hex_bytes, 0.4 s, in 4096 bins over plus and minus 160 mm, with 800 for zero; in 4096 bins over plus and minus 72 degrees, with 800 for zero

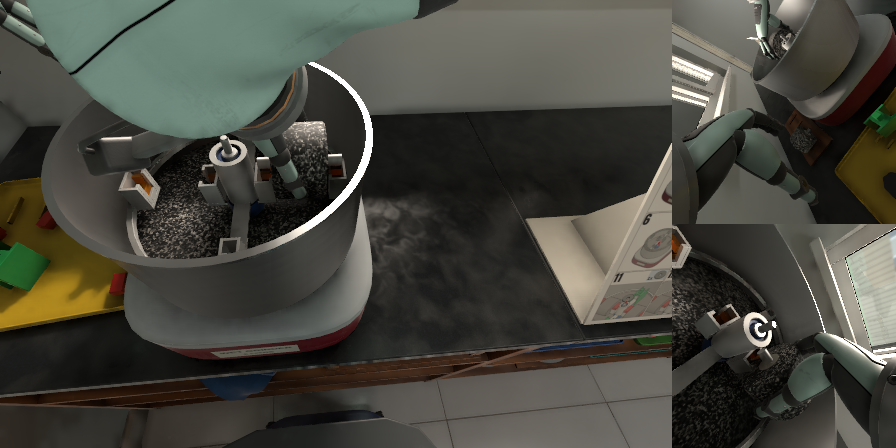R -34 220 223, 26 97 2, -9 0 100, 72, tips 12 -2 105, 17 82 105, 4 82 106. L -352 195 344, -2 98 21, -100 0 -8, 81, tips 12 11 103, 17 -89 104, 3 -89 105. Base. Camera 438, 2 84 55, 100 -3 0

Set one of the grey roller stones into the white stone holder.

80D7E280B7FE7F081E4C1800800800800800800800800800800800800800800800000800800800800800800800800800800800800
